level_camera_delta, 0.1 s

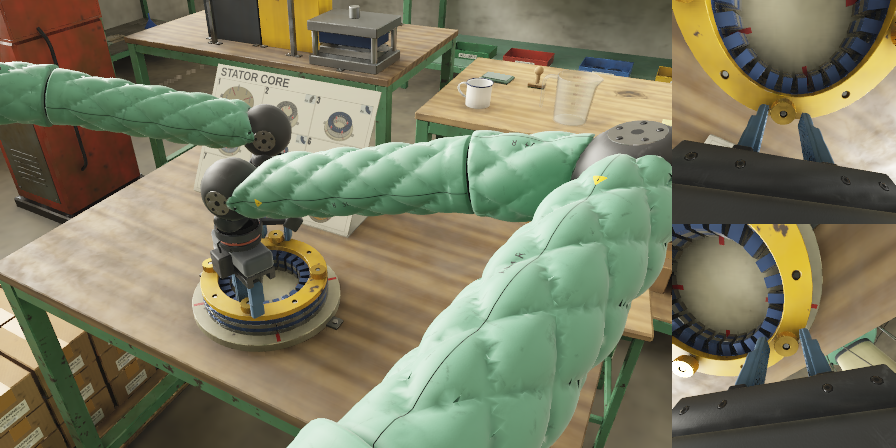R -156 603 685, 0 100 0, 59 0 -81, 38. L -132 603 881, -1 100 1, -98 -1 20, 38. Base. Camera 677, -2 56 83, 100 3 0

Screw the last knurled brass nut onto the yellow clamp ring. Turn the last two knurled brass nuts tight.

R500499498501443500500 L499497499501443500500 B500500500
